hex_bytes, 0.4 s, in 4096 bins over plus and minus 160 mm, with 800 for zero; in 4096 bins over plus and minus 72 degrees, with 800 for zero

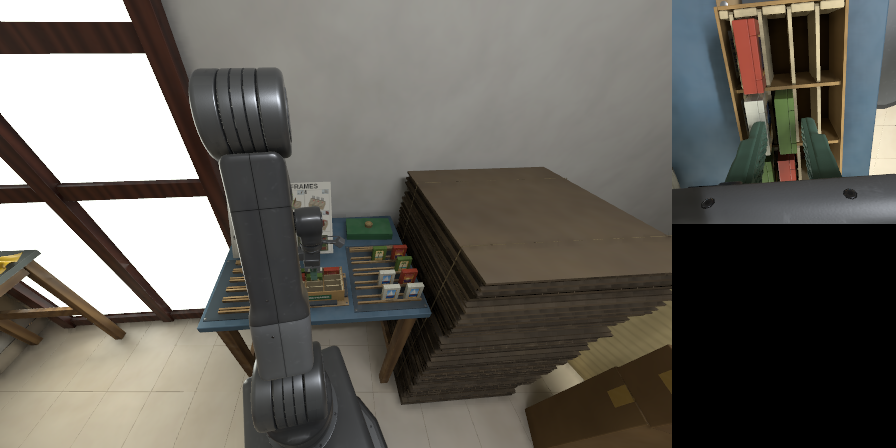R -75 611 487, 0 100 0, 8 0 -100, 29. Base. Camera 1530, 0 63 77, 100 0 0

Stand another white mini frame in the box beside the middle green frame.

A278086F8800800800BC4800800800
